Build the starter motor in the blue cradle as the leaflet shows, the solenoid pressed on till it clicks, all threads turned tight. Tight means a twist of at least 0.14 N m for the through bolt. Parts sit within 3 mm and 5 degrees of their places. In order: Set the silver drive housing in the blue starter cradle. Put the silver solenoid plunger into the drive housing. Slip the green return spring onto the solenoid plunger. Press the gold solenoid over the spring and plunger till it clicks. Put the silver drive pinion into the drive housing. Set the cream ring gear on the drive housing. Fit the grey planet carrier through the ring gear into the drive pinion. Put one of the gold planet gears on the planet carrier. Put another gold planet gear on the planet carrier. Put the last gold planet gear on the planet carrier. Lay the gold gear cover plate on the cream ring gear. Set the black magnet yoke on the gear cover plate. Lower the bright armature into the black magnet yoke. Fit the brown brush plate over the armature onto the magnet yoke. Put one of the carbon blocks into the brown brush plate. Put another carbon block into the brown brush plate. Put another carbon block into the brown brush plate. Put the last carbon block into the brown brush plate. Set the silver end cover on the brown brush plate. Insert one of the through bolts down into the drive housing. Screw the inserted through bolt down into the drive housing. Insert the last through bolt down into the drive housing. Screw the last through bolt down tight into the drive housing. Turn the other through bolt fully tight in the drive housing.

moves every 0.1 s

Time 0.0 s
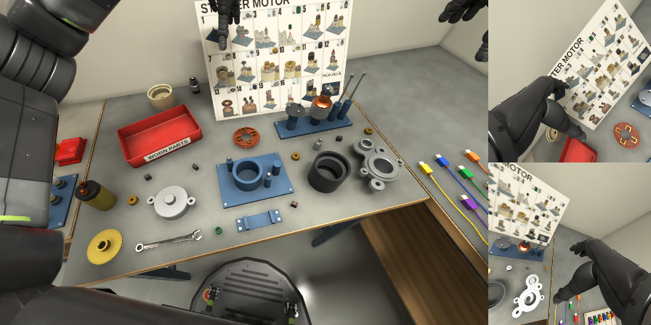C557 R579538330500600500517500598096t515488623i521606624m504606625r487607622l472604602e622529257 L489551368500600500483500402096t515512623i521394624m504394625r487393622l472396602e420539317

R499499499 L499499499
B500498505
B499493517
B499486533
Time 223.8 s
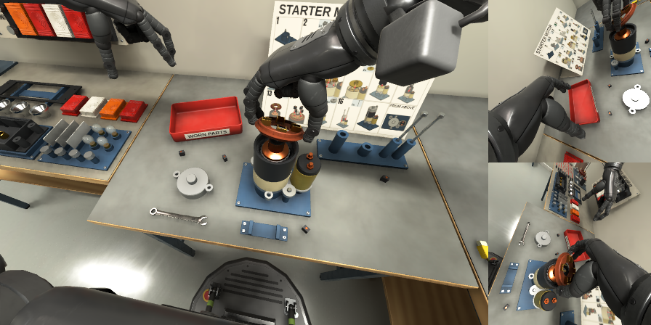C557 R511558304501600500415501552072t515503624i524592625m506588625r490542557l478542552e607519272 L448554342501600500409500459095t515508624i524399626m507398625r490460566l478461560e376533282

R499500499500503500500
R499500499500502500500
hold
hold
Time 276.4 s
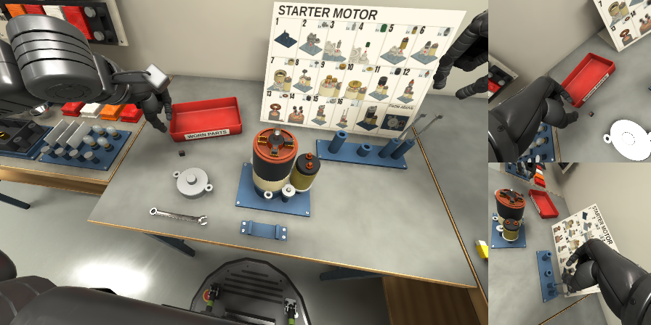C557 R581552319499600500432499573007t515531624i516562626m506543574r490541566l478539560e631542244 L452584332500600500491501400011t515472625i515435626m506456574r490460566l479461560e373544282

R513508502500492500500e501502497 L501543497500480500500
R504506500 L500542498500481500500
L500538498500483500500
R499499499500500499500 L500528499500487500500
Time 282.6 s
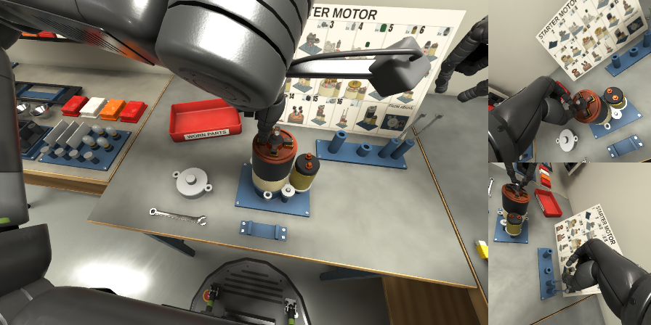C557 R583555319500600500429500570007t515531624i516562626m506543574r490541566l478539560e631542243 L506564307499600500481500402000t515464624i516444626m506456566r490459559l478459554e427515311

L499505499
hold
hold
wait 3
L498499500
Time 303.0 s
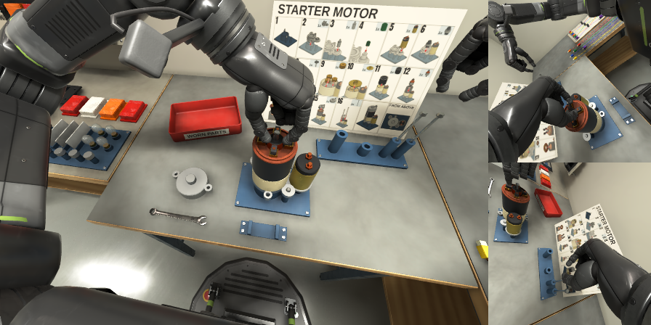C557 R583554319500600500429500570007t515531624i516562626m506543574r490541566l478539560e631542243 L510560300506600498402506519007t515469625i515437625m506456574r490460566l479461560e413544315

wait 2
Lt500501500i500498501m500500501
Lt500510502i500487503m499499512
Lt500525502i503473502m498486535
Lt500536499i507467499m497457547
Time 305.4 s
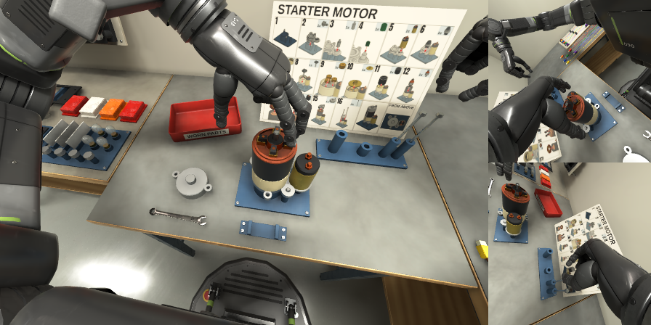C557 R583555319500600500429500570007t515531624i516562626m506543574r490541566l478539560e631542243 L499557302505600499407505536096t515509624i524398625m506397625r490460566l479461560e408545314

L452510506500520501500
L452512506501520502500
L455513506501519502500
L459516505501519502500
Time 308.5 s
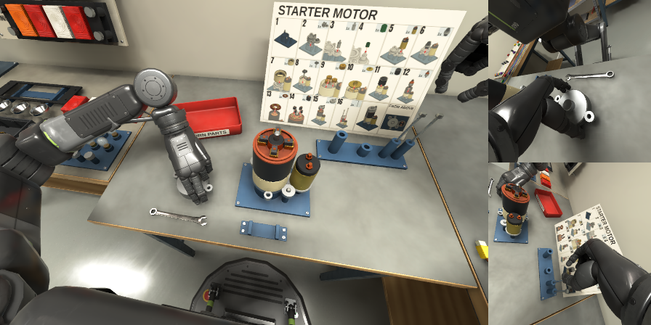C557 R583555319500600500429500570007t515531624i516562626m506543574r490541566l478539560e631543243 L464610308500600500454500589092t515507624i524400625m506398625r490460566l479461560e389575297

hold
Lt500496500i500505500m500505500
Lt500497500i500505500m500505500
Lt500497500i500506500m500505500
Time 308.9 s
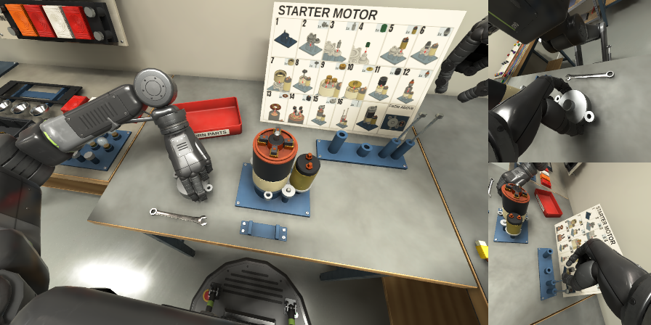C557 R583555319500600500429500570007t515531624i516562626m506543574r490541566l478539560e631543243 L464610308500600500454500589079t515501625i524407625m506405625r490460566l479461560e389575297

Lt500497500i500505500m500505500
Lt500497500i500500501m500505500
Lt500502500i500499500m500505500
Lt500501500i500501500m500500499
Lt500493501i500505500m500503500r500500499l500500499
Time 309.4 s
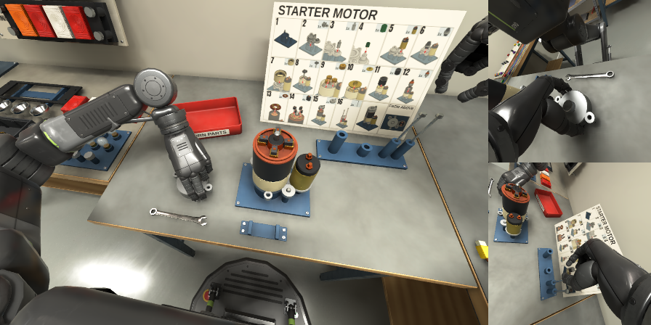C557 R583555319500600500429500570007t515531624i516562626m506543574r490541566l478539560e631543243 L464610308500600500454500589078t515502625i524408625m506410625r490460566l479461560e389575297

Lt501485501i500508501m500506500r500500497l500500497
Lt501481500i499510500m500508499
Lm500508499r500500497l501500497
Lr500500497l501499497
hold
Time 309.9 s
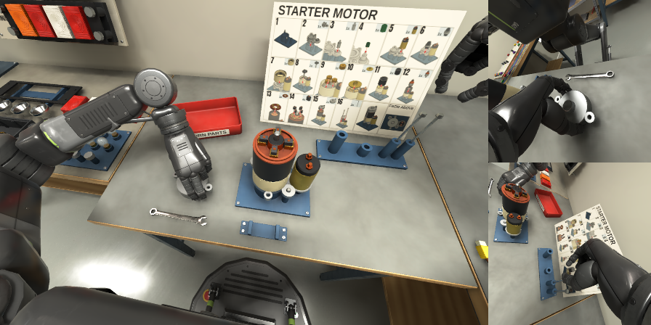C557 R583555319500600500429500570007t515531624i516562626m506543574r490541566l478539560e631543243 L464610308500600500454500589074t515499625i524410625m506410625r491460561l479461555e389575297

Lr500500497l500500498
Lr499500497l500500498
hold
L500499499
Lt500483500r500499498l500499498
hold
L500499499
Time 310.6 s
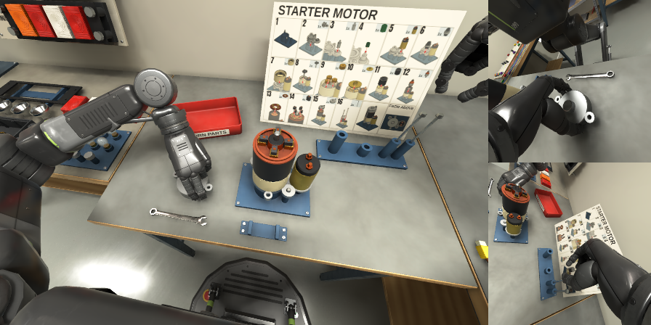C557 R583555319500600500429500570007t515531624i516562626m506543574r490541566l478539560e631543243 L464610308500600500454500589074t515499624i524410625m506410625r490459557l479460552e389575297

hold
Lr500498499l500499499
hold
L500493499500498500500
L500482499500495500500
L499468499500491500500
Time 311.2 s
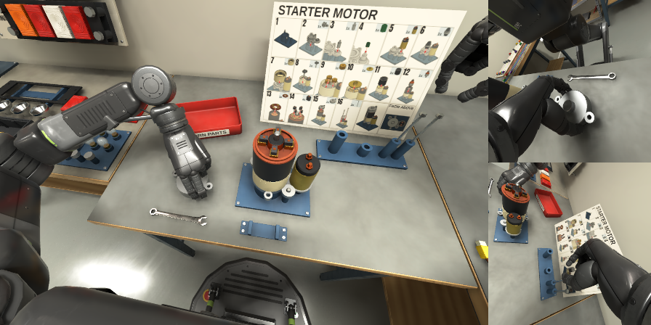C557 R583555319500600500429500570007t515531624i516562626m506543574r490541566l478539560e631542243 L464609308500600500452500588074t515499624i524410625m506410625r490457556l478459550e389574297

L499455499500487500500
L500448499500484500500e493477501
L502445499500483499500e494475501
L506446499500482499500
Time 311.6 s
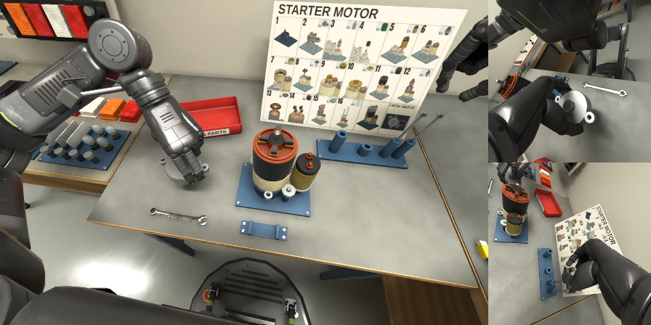C557 R583554319500600500429500570007t515531624i516562626m506543574r490541566l478539560e631542243 L464587308500600500434500575074t515499624i524410625m506410625r490457556l478459550e387565297

L511447499500481500500
L515456499500481500500
L517466499500482500500
L517475498500481500500
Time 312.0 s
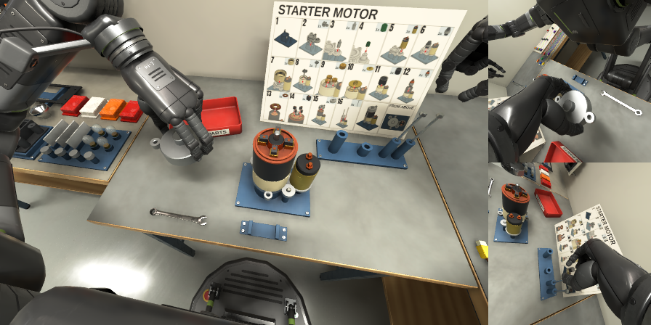C557 R583555319500600500429500570007t515531624i516562626m506543574r490541566l478539560e631542243 L470569308500600500417500555074t515499624i524410625m506410625r490457556l478459550e389558300

L516480498500481500500
L515483498500481499500
L516485498500481499500e502487502
L517487498500481500500e503486503
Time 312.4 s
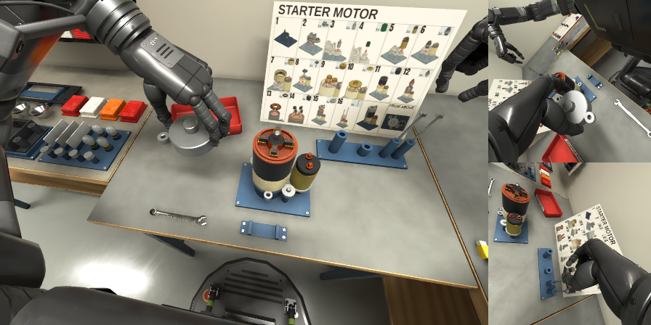C557 R583554319500600500429500570007t515531624i516562626m506543574r490541566l478539560e631542243 L477562307501600500405501531074t515499624i524410625m506410625r490457556l478459550e390553302

L519488498500481500500e506486505
L520488498500481500500
L521489498500481499500
L522490498500481499500
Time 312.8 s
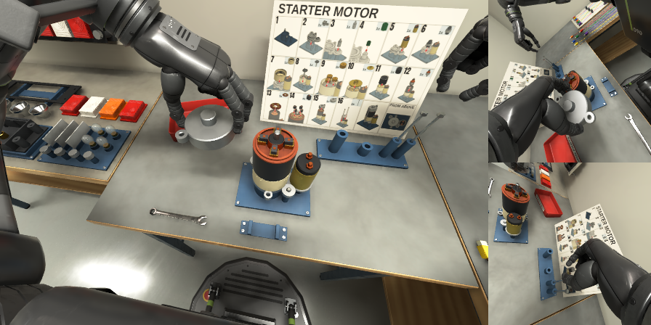C557 R583554319500600500429500570007t515531624i516562626m506543574r490541566l478539560e631542243 L485558307501600500400501504074t515499624i524410625m506410625r490457556l478459550e393547304

L523490498500482500500
L524490498500481500500
L524490497501481500500
L523491497500481499500
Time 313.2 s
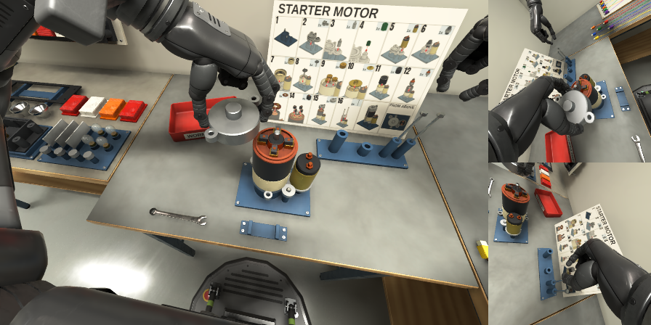C557 R583554319500600500429500570007t515531624i516562626m506543574r490541566l478539560e631542243 L495554306500600500403500477074t515499624i524410625m506410625r490457556l478459550e401539308

L523490497500481499500
L523491498500481500500
L523491498500481500500
L521495498500481500500e524477504
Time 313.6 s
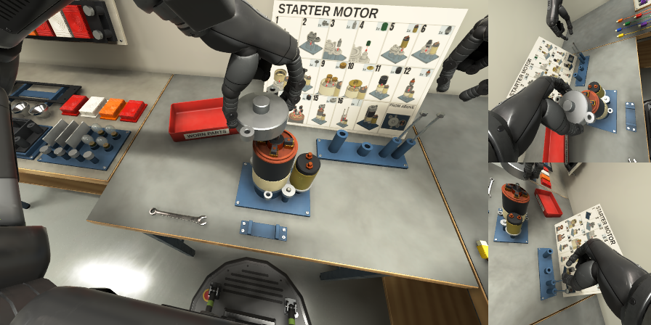C557 R583554319500600500429500570007t515531624i516562626m506543574r490541566l478539560e631542243 L505551306501600500412500452074t515499624i524410625m506410625r490457556l478459550e411530311

L517500498500482500500e520480502
L512506498501485499500
L506512499500490499500
L502510499500494500500
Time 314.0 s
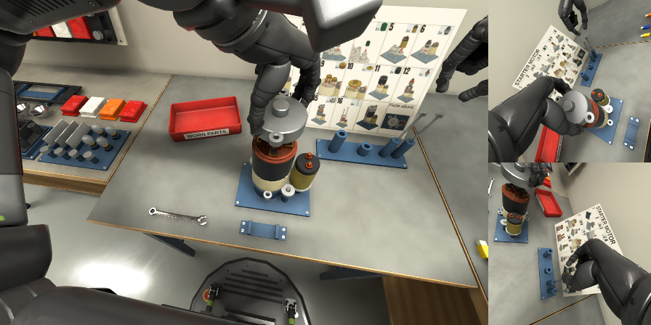C557 R583554319500600500429500570007t515531624i516562626m506543574r490541566l478539560e631542243 L511554306501600500424501435074t515499624i524410625m506410625r490457556l478459550e417525312

L499505499
hold
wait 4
L498499499
hold
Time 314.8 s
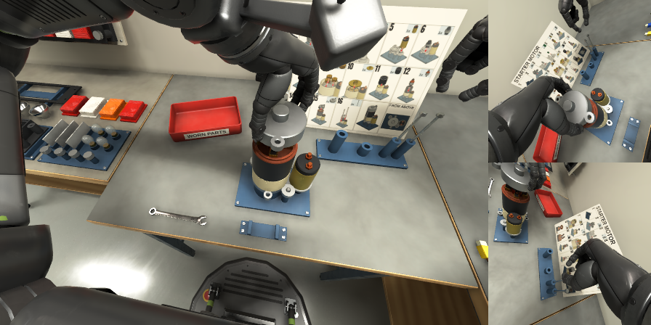C557 R583554319500600500429500570007t515531624i516562626m506543574r490541566l478539560e631542243 L511555305501600500426500433074t515499624i524410625m506410625r490457556l478459550e418525313

hold
hold
L499502499
L499506499501500501500
L499509499
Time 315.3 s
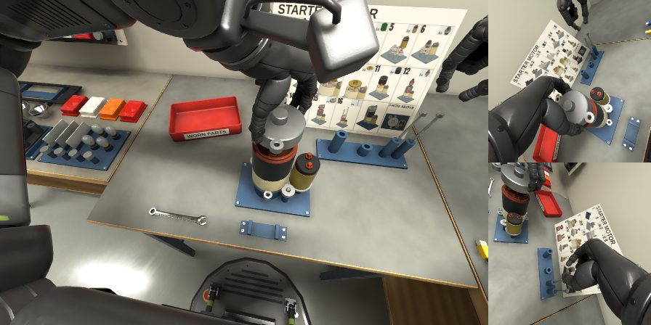C557 R583554319500600500429500570007t515531624i516562626m506543574r490541566l478539560e631542243 L511557305500600501426500433074t515499624i524410625m506410625r490457556l478459550e418525313

L499511499
L499514499
L498516499
L498514499
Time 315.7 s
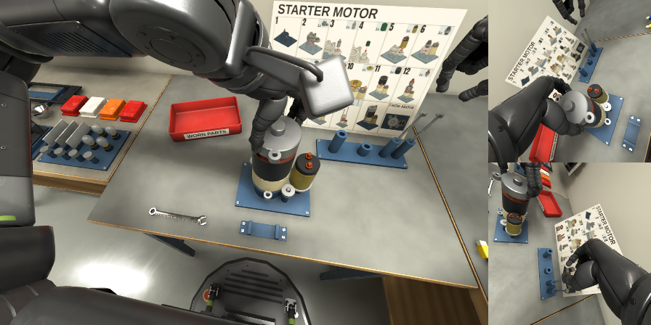C557 R583554319500600500429500570007t515531624i516562626m506543574r490541566l478539560e631542243 L511564305500600501426500433074t515499624i524410625m506410625r490457556l478459550e418528314

L499509499
L499503499
hold
hold
L499499499t500491501i500504500m500504500
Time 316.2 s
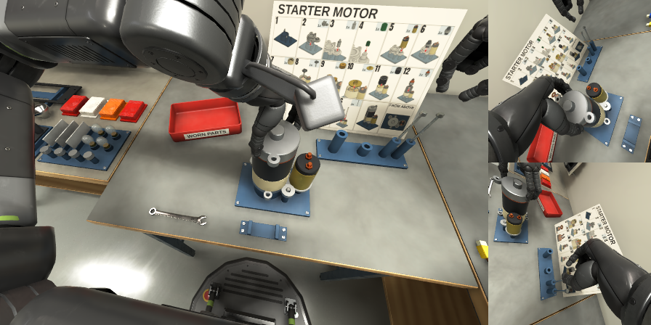C557 R583554319500600500429500570007t515531624i516562626m506543574r490541566l478539560e631542243 L511565305500600501426500433074t515499624i524410625m506410625r490457556l478459550e418530314

Lt501500500i500501500m500501500
Lt500501500i500499500m500499500
Lt500501500i500498500m500498500
Lt500502500i500497500m500497500
Lt500502500i500497500m500497500
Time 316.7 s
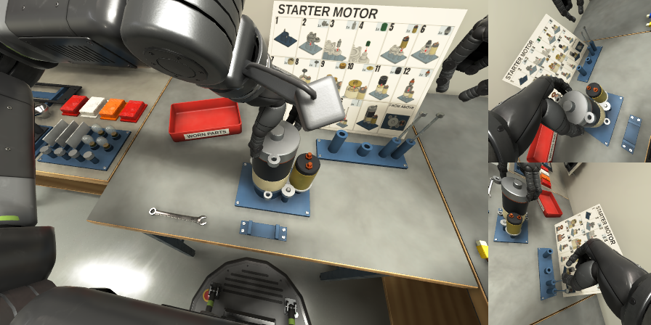C557 R583554319500600500429500570007t515531624i516562626m506543574r490541566l478539560e631542243 L511565305500600501426500433080t515502624i524408625m506408625r490457556l478459550e418530314

Lt500508500i500491500m500491500r500501504l501502502
Lt500505500m500491500l501502505
Li500494500r500502507l500501504
Ll500501506
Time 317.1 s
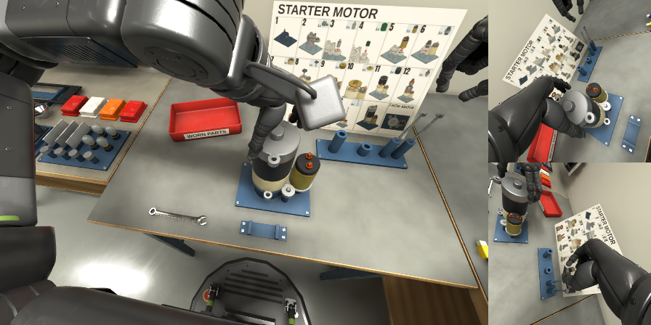C557 R583554319500600500429500570007t515531624i516562626m506543574r490541566l478539560e631542243 L511565305500600501426500433094t515508624i524399625m506399625r490459561l478460555e418530314

L499496499r500500503
L499491499r500500502l501500504
L499484499r500500502
L499479499
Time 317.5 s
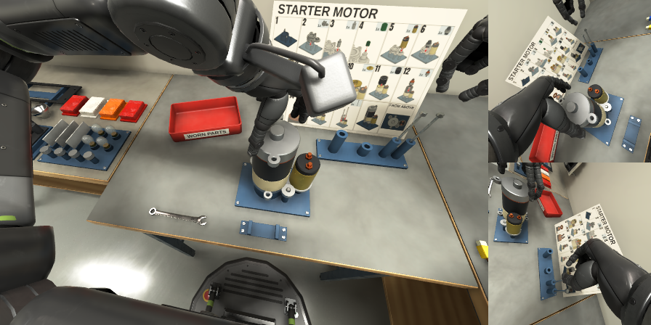C557 R583554319500600500429500570007t515531624i516562626m506543574r490541566l478539560e631542243 L511562305500600501426500433094t515508624i524399625m506398625r490459564l479461559e418528314

L498479499r500500502
L498483500e500490496
L498489500
hold
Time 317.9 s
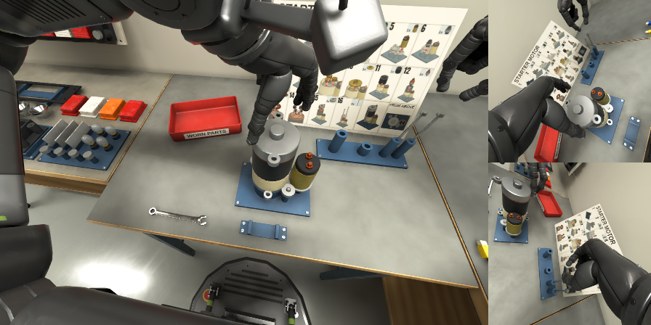C557 R583554319500600500429500570007t515531624i516562626m506543574r490541566l478539560e631542243 L511555305500600501426500433094t515508624i524399625m506398625r490459566l479461559e418524312

L499498499
hold
hold
L489499505500502500500
L479498511500503500500
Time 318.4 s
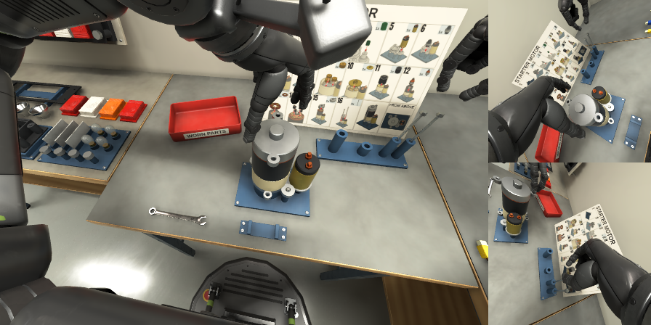C557 R583554319500600500429500570007t515531624i516562626m506543574r490541566l478539560e631542243 L508555307499600501425500434094t515508624i524399625m506398625r490459566l479461559e417525312

L466497518500504500500
L458496522500505500500
L453496526500506500500
L452496526500507499500e456520477
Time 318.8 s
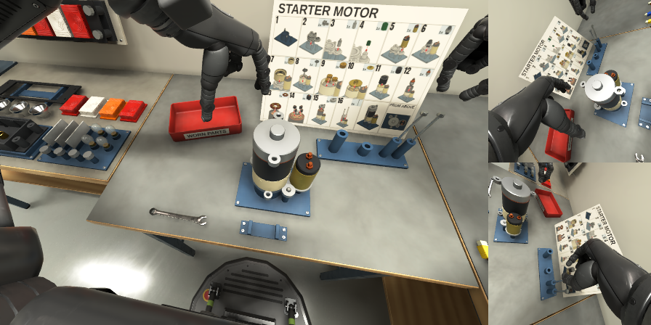C557 R583554319500600500429500570007t515531624i516562626m506543574r490541566l478539560e631542243 L492554316500600501420500440094t515508624i524399625m506398625r490459566l479461559e401533307

L452496526499507500500
L452496526500506500500
L452497527500506500500
L453496527500507500500
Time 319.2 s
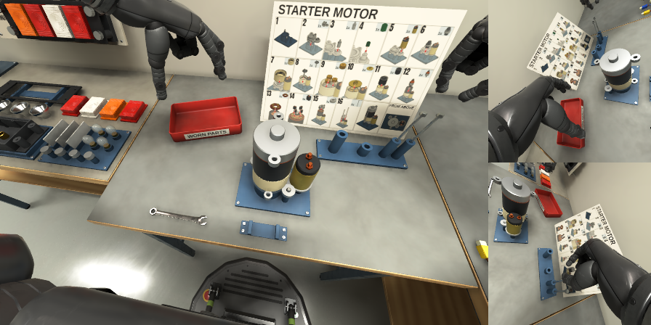C557 R583554319500600500429500570007t515531624i516562626m506543574r490541566l478539560e631542243 L472553328501600500415501447094t515508624i524399625m506398625r490459566l479461559e386541297

L453496527500507500500
L453496526500506500500
L455496525500506501500e488505487
L459497522501506501500e491501489
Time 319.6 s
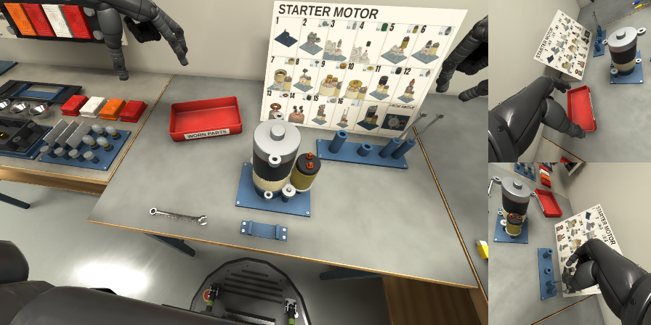C557 R583554319500600500429500570007t515531624i516562626m506543574r490541566l478539560e631542243 L454552339501600500410500455094t515508624i524399625m506398625r490459566l479461559e380545291

L472503515501505500500e494504493
L485508508e495505494
L495508502e498505498
Le499501499
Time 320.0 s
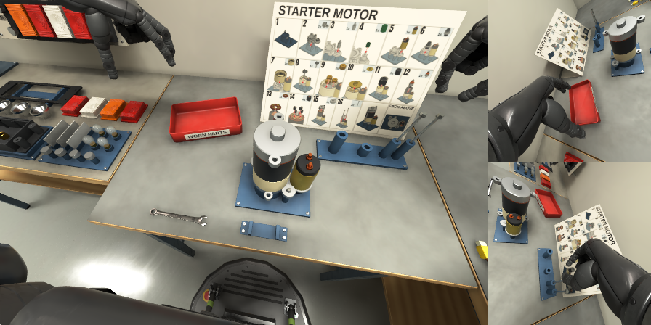C557 R583554319500600500429500570007t515531624i516562626m506543574r490541566l478539560e631542243 L448554342501600500409501458094t515508624i524399625m506398625r490459566l479461559e378546288

hold
L500498499
hold
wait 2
L501499499
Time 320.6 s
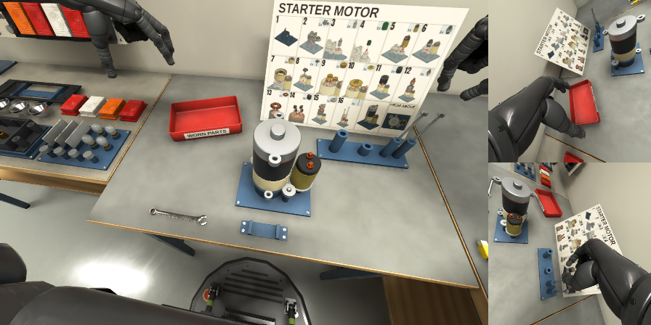C557 R583554319500600500429500570007t515531624i516562626m506543574r490541566l478539560e631542243 L448554342501600500409501458094t515508624i524399625m506398625r490459566l479461559e378546288

hold
hold
hold
B499500500
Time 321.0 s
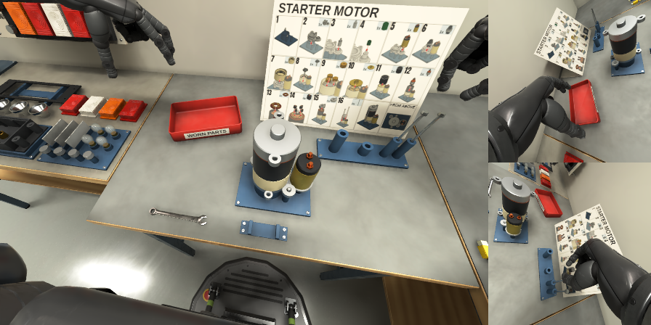C557 R583554319500600500429500570007t515531624i516562626m506543574r490541566l478539560e631542243 L448554342501600500409501458094t515508624i524399625m506398625r490459566l479461559e378546288

B492500500
B481500500
L499497495 B476500500
B482500500
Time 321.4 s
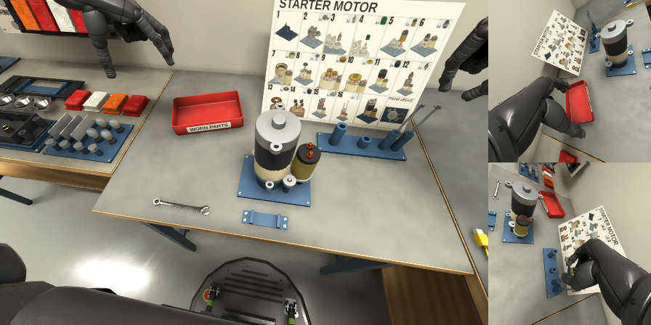C557 R583554318500600500429500570007t515531624i516562626m506543574r490541566l478539560e632542244 L448553341501600501409501458094t515508624i524399625m506398625r490459566l479461559e378546289

hold
hold
hold
hold
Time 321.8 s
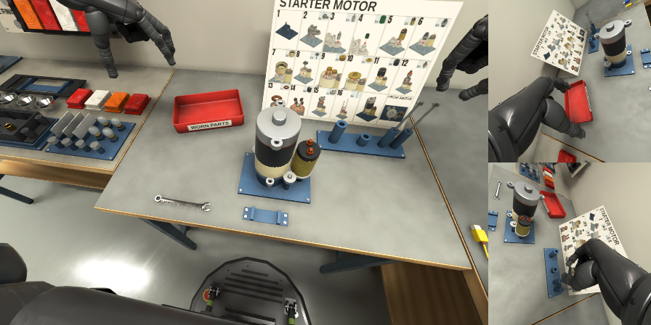C557 R583554319500600500429500570007t515531624i516562626m506543574r490541566l478539560e631542242 L448554342501600500409501458094t515508624i524399625m506398625r490459566l479461559e378546287

hold
hold
hold
hold
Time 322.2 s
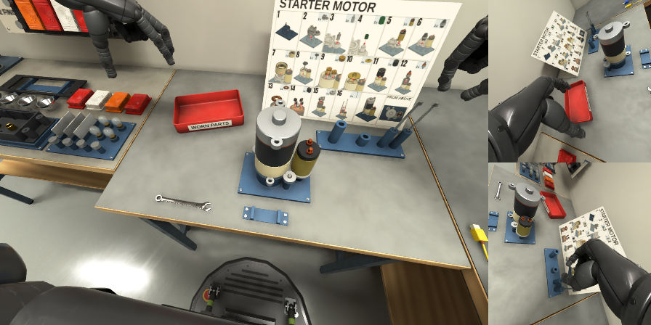C557 R583554319500600500429500570007t515531624i516562626m506543574r490541566l478539560e631542243 L448554342501600501409501458094t515508624i524399625m506398625r490459566l479461559e378546288

hold
hold
hold
Rt500499501i499502501
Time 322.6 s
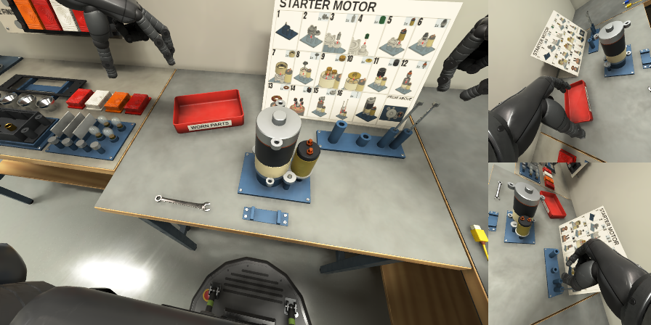C557 R583554319500600500429500570007t515531624i516562626m506543574r490541566l478539560e631542243 L448554342501600500409501458094t515508624i524399625m506398625r490459566l479461559e378546288

Rt500490502i499513502
Rt500475502i499528501
Rt500464499i499537498
Rt501466497i501531496
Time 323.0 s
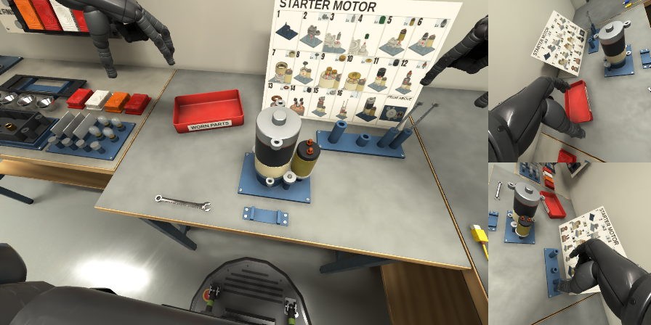C557 R583554319500600500429500570052t515503626i514595627m506544574r490541566l478539560e631542243 L448554342501600500409501458094t515508624i524399625m506398625r490459566l479461559e378546288

hold
hold
hold
hold
R502503504500503501500t499505501i499494501
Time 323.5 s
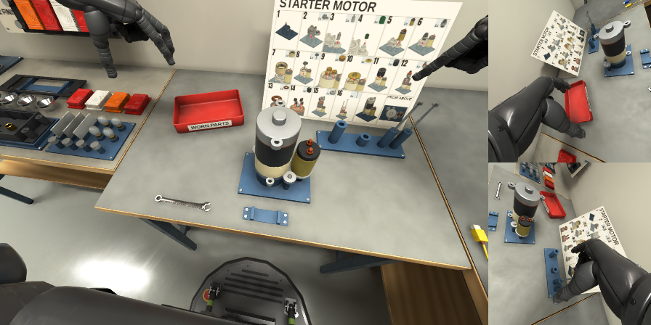C557 R583554319500600500429500570071t516488623i515603625m506544574r490541566l478539560e631542243 L448554342501600500409501458094t515508624i524399625m506398625r490459566l479461559e378546288

R506508510500506502500t499511501i499489501
R510515516499510503500t500513501i500488500
R512519520499513504500t500512499
R513521523499515505500t500511493i500493491
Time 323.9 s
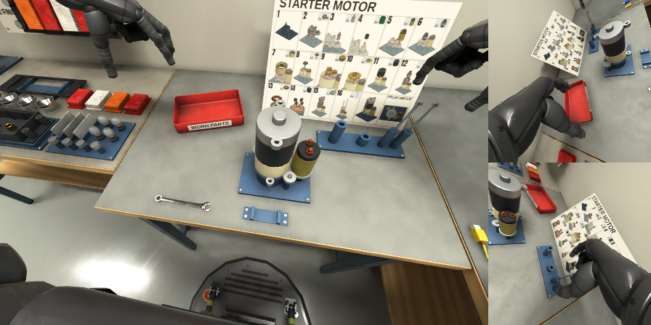C557 R587561326495600499440498580049t515503624i515590625m506544574r490541566l478539560e631544243 L448554342501600500409501458094t515508624i524399625m506398625r490459566l479461559e378546288

R513521524499516505500t500512486i500489484
R512521522499515505500t501511484i501489483
R510519519499513504500t501509488i501491489
R507517512500510503500t501512494i501490496
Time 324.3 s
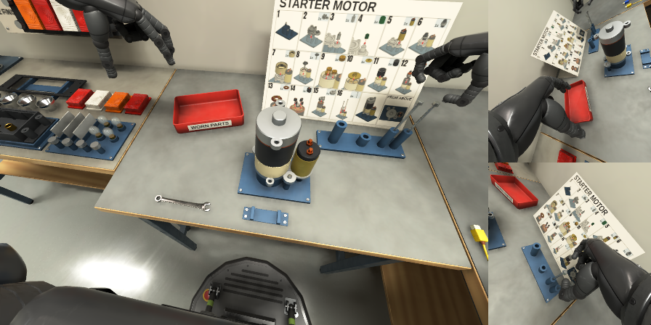C557 R591569335488599499458496591028t516517607i516576607m506544574r490541566l478539560e631547245 L448554342501600500409501458094t515508624i524399625m506398625r490459566l479461559e378546288

R503514505500506502500t501510498i502489500
R501508500500503501500t501511499i501495500
Ri501495500
Rt499496500i500499500m500500499l501500499
